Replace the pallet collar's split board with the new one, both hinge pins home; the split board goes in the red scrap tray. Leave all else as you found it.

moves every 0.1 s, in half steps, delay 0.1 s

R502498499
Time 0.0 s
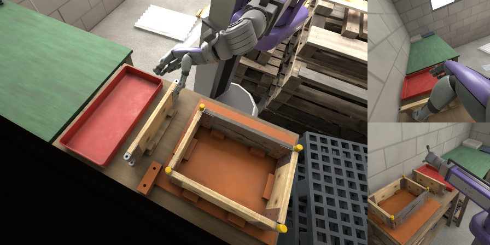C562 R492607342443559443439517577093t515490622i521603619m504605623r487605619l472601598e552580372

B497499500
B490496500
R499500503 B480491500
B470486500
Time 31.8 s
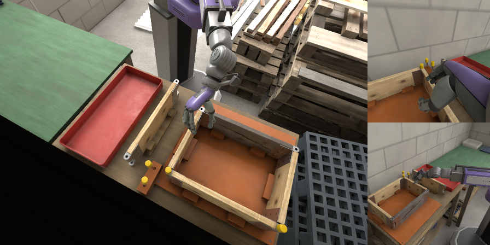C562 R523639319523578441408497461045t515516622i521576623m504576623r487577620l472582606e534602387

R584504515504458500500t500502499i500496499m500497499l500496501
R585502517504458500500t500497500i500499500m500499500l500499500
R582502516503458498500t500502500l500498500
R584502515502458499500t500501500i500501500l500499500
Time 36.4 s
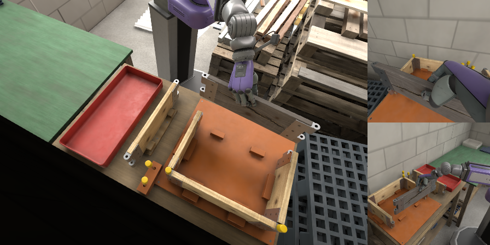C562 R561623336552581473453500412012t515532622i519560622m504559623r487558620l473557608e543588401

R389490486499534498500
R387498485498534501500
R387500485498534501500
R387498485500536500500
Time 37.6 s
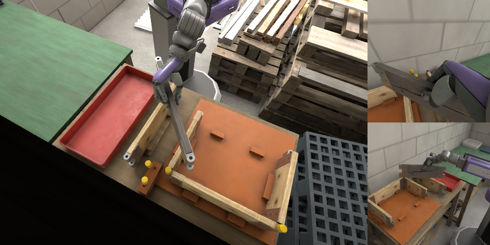C562 R492621331521581445406501465012t515532622i519560622m504559623r487558620l473557608e512585396

R392498537501538502500
R393496543501536502500
R396496548501536502500
R400498551498536501500
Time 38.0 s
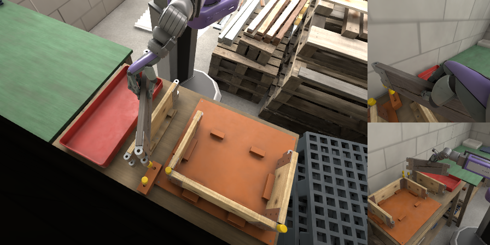C562 R470621338507581442401501489012t515532622i519560622m504559623r487558620l473557608e502585397

R400498555498536501500
R401498557501534502500
R403502556501534502500
R404512553501534502500t502531484i501485495m500493496r501495498
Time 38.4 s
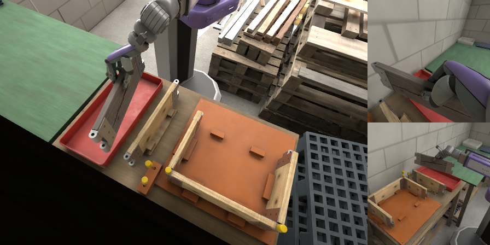C562 R449621349493581442401500513012t515532622i519560622m504559623r487558620l473557608e492585400

R413530548501532502500
R427554541500528500500
R448578531500520500500
R469592519501512502500
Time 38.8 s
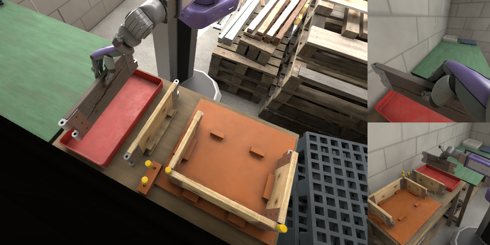C562 R432629357481581444406501533012t515532622i521560622m504559622r487558619l473557608e481590401

R487588509501506502500
R497572506
R502546503
R504518503
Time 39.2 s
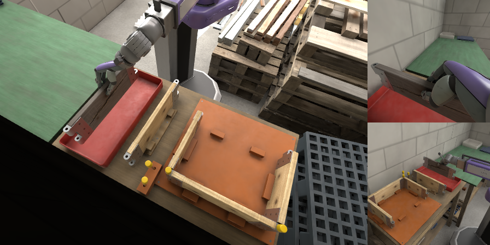C562 R428646359478581445407500537012t515532622i521559622m504559622r487558619l473557608e478605401

hold
hold
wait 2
R502518503
R502542503
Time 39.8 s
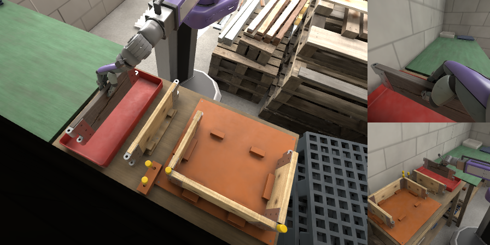C562 R429648359478581445407500537012t515532622i521559622m504559622r487558619l473557608e478607401

R501556502
R501554502
R502542503
R504528503
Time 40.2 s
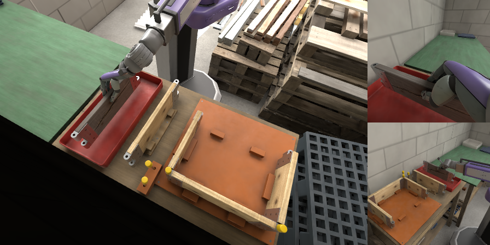C562 R428658359478581445407500537012t515532622i521559622m504559622r487558619l473557608e478616401

R504512503
Rt503532484i499486496m500494498r500496499
hold
hold
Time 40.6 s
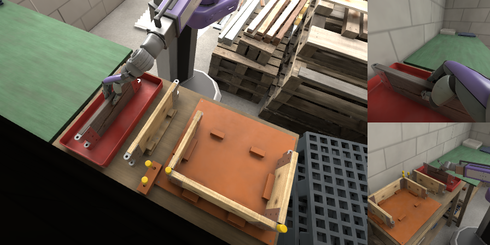C562 R429662359478581445407500537012t515532622i521559622m504559622r487558619l473557608e478619401

R500502500t501517494i500493498m501497499r501498499
Rt500499500i501500500m501500500r501500500
Rm500501500r500501500l500501500
Ri500501500
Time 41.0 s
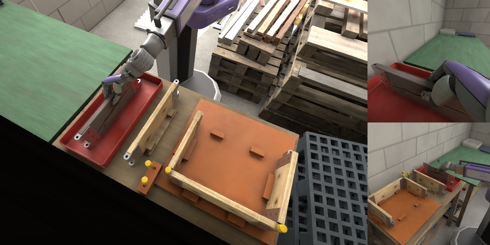C562 R429662359478581445407500537014t516531622i521560622m504560622r488558620l473557608e478619401

Rt499501499m500501499r500502500l500502500
Rt500500499i499502500m500502499l500502500
Rt500496499i500505500m500505500r500505500l500505500
Rt499493500i500509501m500509501r500510500l499512500
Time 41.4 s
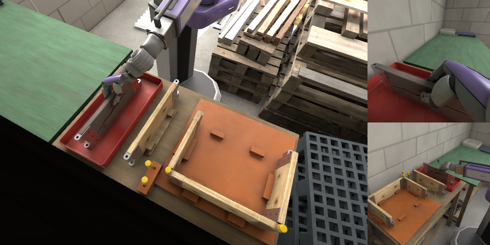C562 R429663359478581445407500537018t516529622i521562623m504561622r488560620l473559608e478619401

Rt499490500i500511500m500512501r500511500l498515500
Rt500490500i500511500m500513501r500512500l500512500
Rt500494500m500508500r500509500l501510499
Rt500498500
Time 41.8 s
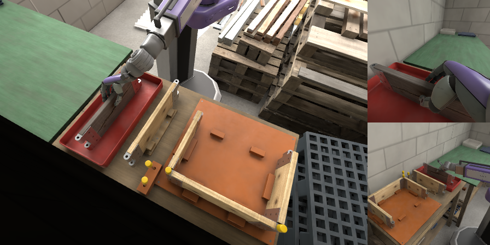C562 R429663359478581445407500537041t515519622i521574623m504575623r487573620l472574608e478619401

hold
Rt500501500
R501482502
R501452502
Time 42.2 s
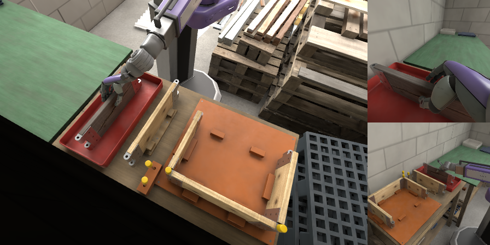C562 R429663359478581445407500537044t515518622i521576623m504577623r487577620l473579607e478619401

R508426498
R518412495
R543422483500502500500
R575448470
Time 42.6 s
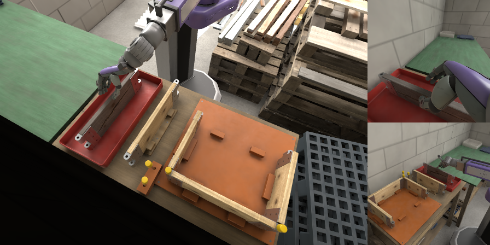C562 R431648359478581445407500537044t515518622i521576623m504577623r487577620l473579607e480609401

R600474461502504499500
R609486458502504499500
R613490456500504500500
R614492455500504500500
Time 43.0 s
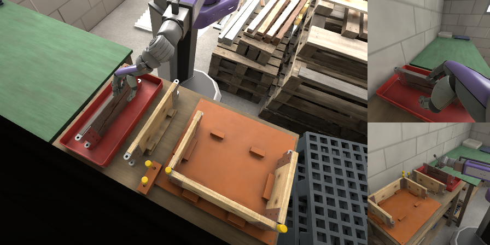C562 R451642351477581447408500540044t515518622i521576623m504577623r487577620l473579607e494602395

R611496457500504500500
R608504456499504498500
R586520466
R553538480
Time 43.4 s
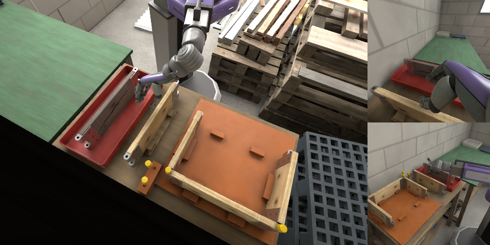C562 R473642343475581447410500543044t515518622i521576623m504577623r487577620l473579607e513602386

R523538492502500499500
R508522498
hold
hold
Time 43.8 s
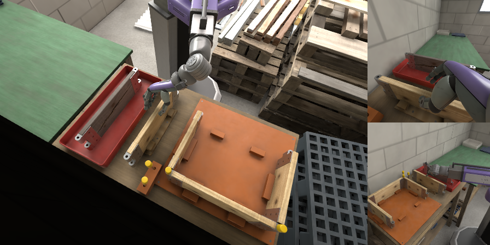C562 R477648341475581448410500543044t515518622i521576623m504577623r487577620l473579607e518607383

hold
hold
R500516500
R500534500
R500544500
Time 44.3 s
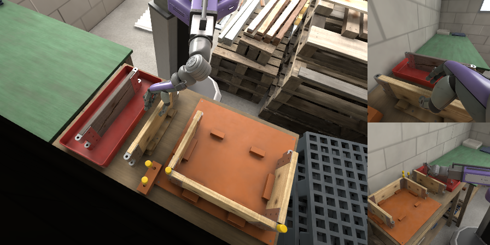C562 R477650341475581448410500543044t515518622i521576623m504577623r487577620l473579607e518608383

R500542500
R500540500
R501532502
R501520502
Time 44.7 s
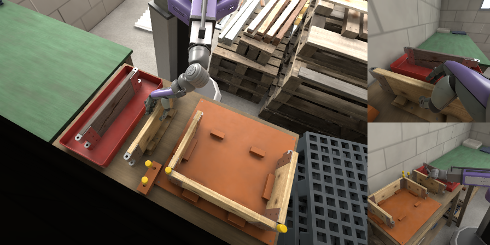C562 R477659341475581448410500543044t515518622i521576623m504577623r487577620l473579607e518615383

hold
hold
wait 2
Rt500503500i500497500m500497500r500496500l499497501
Rt500505500i500495500m500495500r500494500l499495501
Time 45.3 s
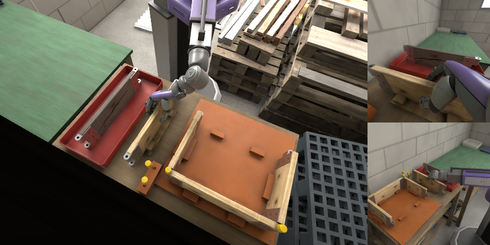C562 R477661341475581448410500543044t515518622i521576623m504577623r487577620l473579607e518617383

hold
Rt500504500i500495500m500496500r500494500l500494500
Rt500504500i500496500m500496500r500494500
Ri500495500m500496500r500494500l500496500
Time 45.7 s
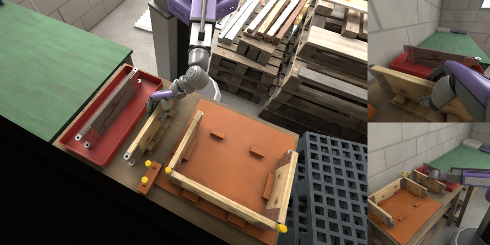C562 R477661341475581448410500543033t515523622i521571623m504571623r487570620l472572608e518617383

Rt500504500i500495500m500496500r500494500l500495500
Rt500504500i500495500m500496500r500494500l500494500
Rt500504500i500495500m500496500r500494500l500494500
Rt500504500i500495499m500496500r500494500l500495500
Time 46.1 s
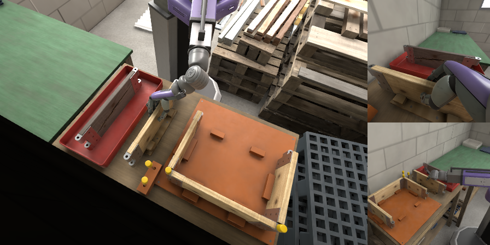C562 R477661341475581448410500543023t515528622i521565623m504566623r487563620l472566608e518617383

Rt500504500i500495499m500496500r500499499l500496500
Rt500504500m500496500l500496500
Rt500499500i500503500m500496500l500496500
Rt500499500m500496501l500496500
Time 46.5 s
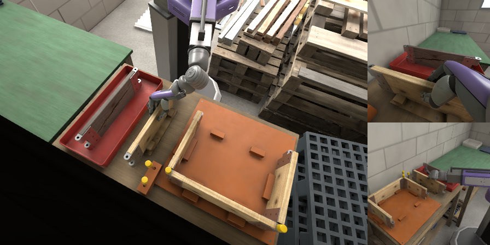C562 R477661341475581448410500543016t515530622i521561622m504562623r487562619l472561608e518617383

Rt500503499m500501500l501500500
Rt501517495i499495499m500498499r500499500
Rt503528489i499487497m500495497r500498499l500501500
Rt504532484i499483495m501490495r501496499l500498500
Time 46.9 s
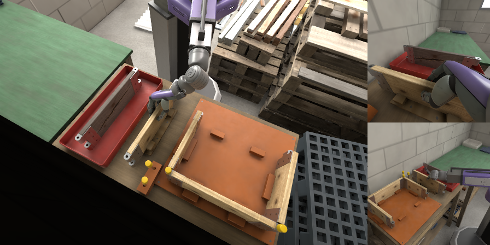C562 R477661341475582448410500543015t515533622i521562622m504562623r487562619l473561608e518617383

R500486500t504530485m501489495r501495498
R500462500i500484495m501489495l500495499
R500430500
R502400503
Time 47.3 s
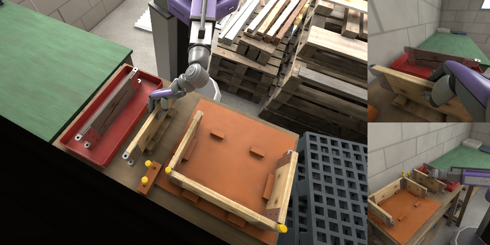C562 R477656341475582448409500543013t515534622i521561622m504561623r488561619l472560608e518615383

R503384505t504530485l501498500
R502378503i499483495r500498500l501502500
R514384497498492501500
R535394490498482501500l500499500
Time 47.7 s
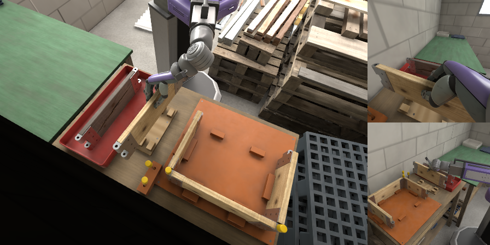C562 R478634341476582448409500542012t516534622i521561623m504561623r488560619l473559608e519598383

R559416483498470501500
R573450480498462501500r500496499
R579476477498460501500
R579490477497458499500
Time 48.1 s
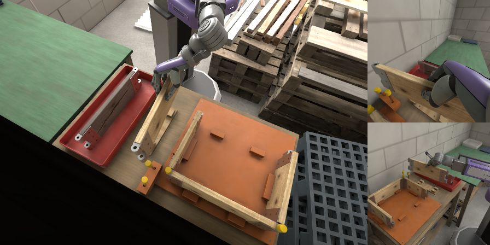C562 R490621337487581444403500522012t516534622i521561623m504560622r488559619l473558608e524585387

R580496476499458498500
R581498481499458498500
R582498482500458500500
R579496486498458501500t502530485l501500500
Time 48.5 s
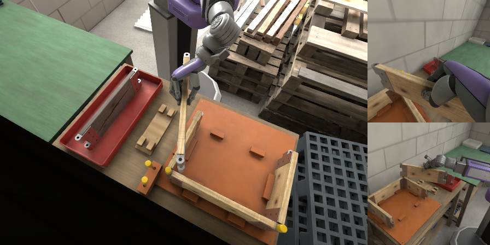C562 R507621332504581442400500494012t516534622i521561623m504560622r487559619l473558608e531585391

R578496489497458499500
R576496492499458498500
R578494496499458498500
R577494499499458498500
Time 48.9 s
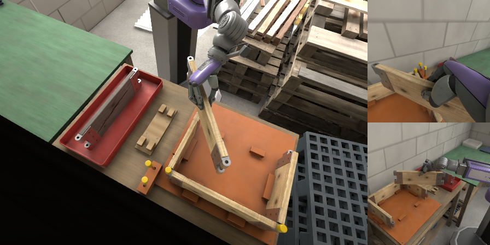C562 R524621330520581445406500465012t516533622i521561623m504560622r487559619l473558608e536585394

R577496503499458498500
R577496508499458498500
R577496510499458498500
R576496513499458498500
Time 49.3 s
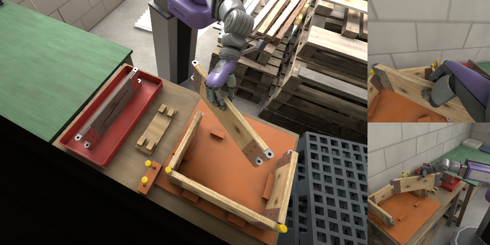C562 R540620331535581453420500440012t516533622i521561622m504560622r487559619l473558608e540585398

R577496515499458498500
R579496518499456498500
R577500519499458498500
R576508517500458500500
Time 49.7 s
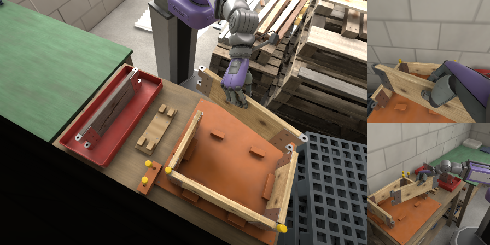C562 R557621334547581465441500419012t516533622i521561622m504560622r487559619l473558608e543585400

R568530515500462500500
R552560512501470497500
R532582508501482497500
R514594504
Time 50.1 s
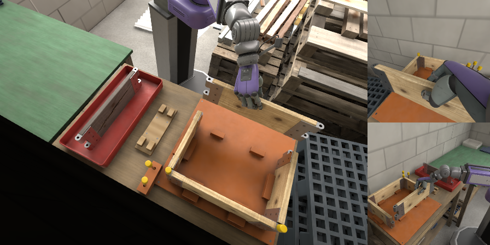C562 R570629337554581477462500408012t516533622i521561622m504560622r487559619l473559608e546590400

R502596503
R497594504
R497586502500500500500
R497570502
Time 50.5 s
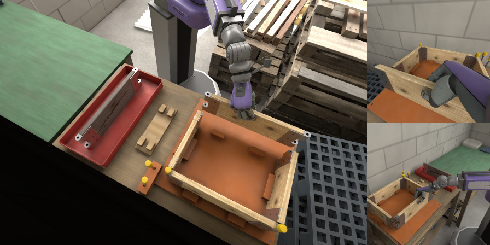C562 R571650337555581478463500407012t516533622i521561622m504560622r487559619l473559608e546606400

R497546502
R497518504
hold
hold
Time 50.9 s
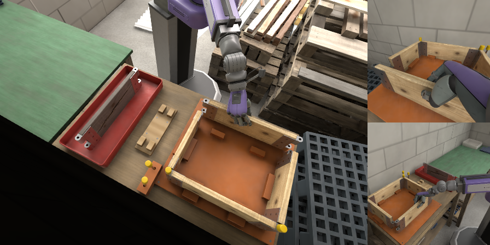C562 R571658337555581478463500407012t516533622i521561622m504560622r487559619l473558608e546615400

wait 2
R494500497
R490506490
R490508485497502502500t501530485m500491496r501496498
R490502485493502504500
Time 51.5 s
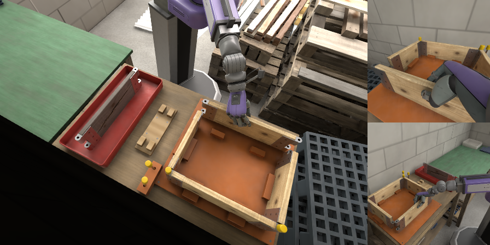C562 R570659336555581478463500407012t516533622i521561622m504560622r487559619l473559608e545616399

R490496485491500505500
R489494483489500504500
R489496483489500504500
R489496483490500506500
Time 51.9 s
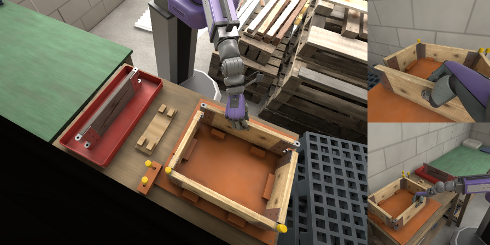C562 R568660332553581473463494407012t515533622i521561622m504560622r488560619l473559608e545618397

R489496483490500506500i499483494r500497499l501499500
R491494484491500505500
R492494490493500504500t502529486l499499500
hold
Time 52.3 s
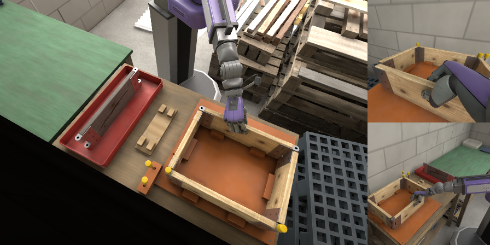C562 R566660329550581468464486408013t515534622i521562623m504560622r488559619l474558608e544620395

R498496501
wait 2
R500498500t500516494i499491497m500496498r500499500
Rt499500500i499500500m500499500r500499500
Rt500499500i500501500m500501500r500501500l500501500
hold
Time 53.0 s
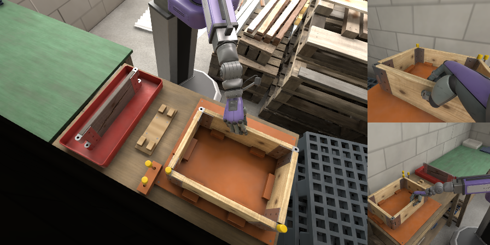C562 R566660328549581467464484408014t515533622i521563622m504560622r488559619l472558608e545621395

Rt500500499i501501500m500501500r500502500l500502500
Rm500502500r500502500l500502500
Rt500496499i500505500m500505500r500506500l501503500
Rt500491500i500509500m500509500r500509500l500509500
Rt500488500i500512500m500511500r500510501l500512500
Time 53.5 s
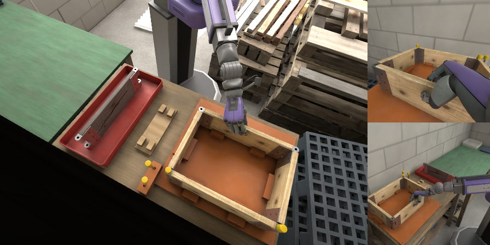C562 R566660328549581467464484408019t515530622i522565623m504563623r488562619l473560608e545621395

Rt500492500r500510501l500512500
Rt500497500i499504500m500505500l500509500
Rl500506499
R498488501i499499500
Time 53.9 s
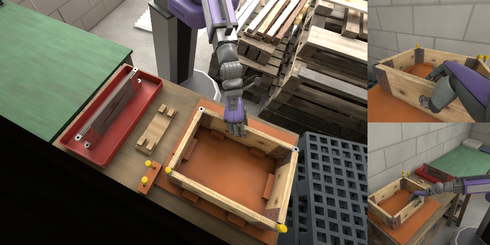C562 R566660328549581467464484408040t515520622i522576623m504574623r488573619l473573608e545621395

R498466501
R498446501i500499500
R496436500
R483436494
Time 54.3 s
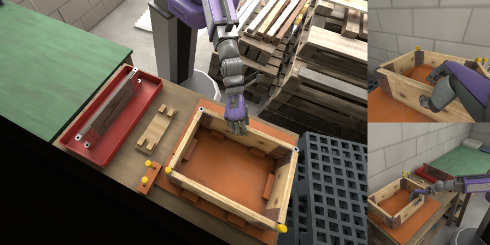C562 R566654328549581467464484408040t515520622i521575623m504574623r488575620l473577607e544616395

R464438485
R456450483
R460466486
R472480490
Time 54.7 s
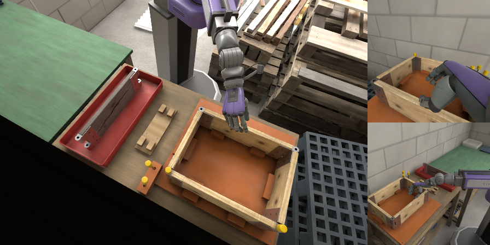C562 R560643326549581467464484408040t515520622i521575623m504574623r488575620l473577607e540606394

hold
hold
hold
hold
hold
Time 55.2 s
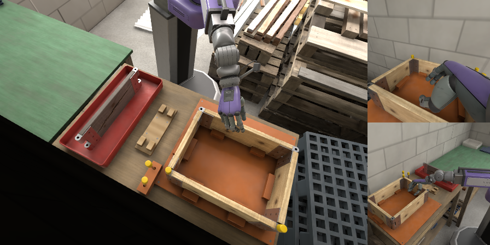C562 R557640324549581467464484408040t515520622i521575623m504574623r488575620l473577607e537604392

R500500500
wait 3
Rt500499500i500501500
Rt499493501i499509500m501492497r500496499l500499500
Rt499482502i497519499m501478488r500481492l502488500
Rt500476501i496525496m502467473r502468479l505469490
Rt501477500i496520496m502473472r503464465l507463476
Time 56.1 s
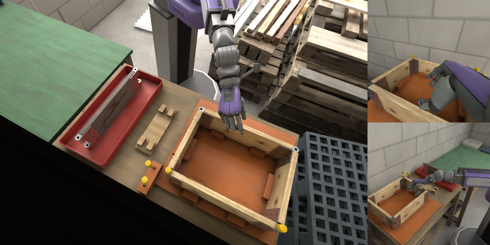C562 R557640324549581467464484408049t514510623i519587623m504560616r487563616l474570608e537605392

Rt500485498m501484480r504475467l507469468
Rt500492499m501494491l505486475
Rt500497499m500496493l502495487
Rr500499497l502498495
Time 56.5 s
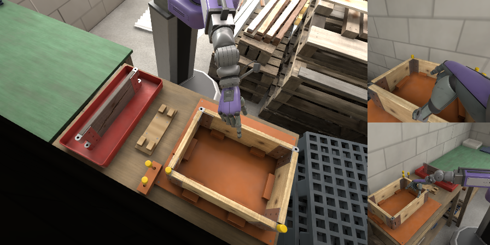C562 R557640324549581467464484408065t515490622i516603619m506538592r491532580l480534577e537605392

R487500498501506497500t500504500i499497501m500499496l502498495
R468500492502516495500t500507500i499494502
R447500486502528495500t500510500i500491502
R431500483503536494500t500511500i500490503
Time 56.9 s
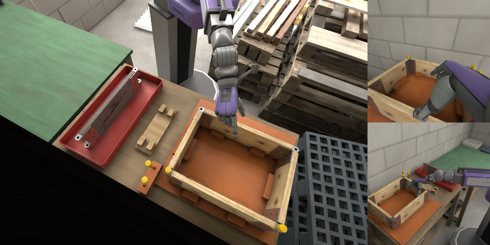C562 R553641323548580464457486411058t515495622i515599620m506536587r491532579l481532572e536605392

R425502480503540494500t500511500i500490502
R423502481503540494500t500511500
R422502479503540494500t500510500i500493501
R420500480503542494500t500508500i500492501
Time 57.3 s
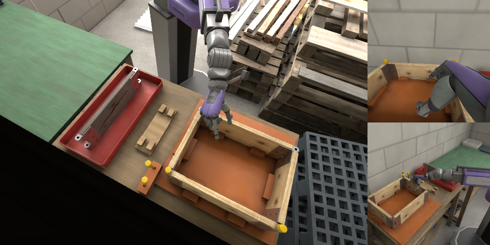C562 R538641318541578454434491425040t515508622i515588622m506536587r491532579l481532571e532605390

R422500479503542494500t500506500i500490501
R423502481503542494500t500504500i500489500
R422502479503542494500t500504500i500490500
R424502478503542494500t500505500
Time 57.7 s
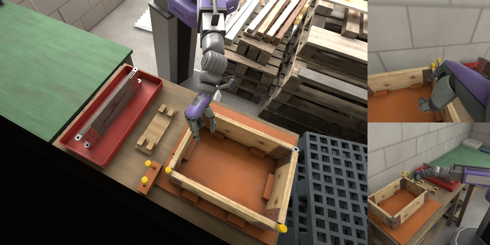C562 R522641314531578445416496447026t515515622i515577623m506536587r491532579l481532571e528604384

R424502478503542494500t500506500
R424502478505542493500t500498500i500496500r500500499l501501499
R424502478505542493500t501508498i501486498m500499497r500499497l501500498
R424502478503540494500t500498500i499500500m501500500r500500499l501501500
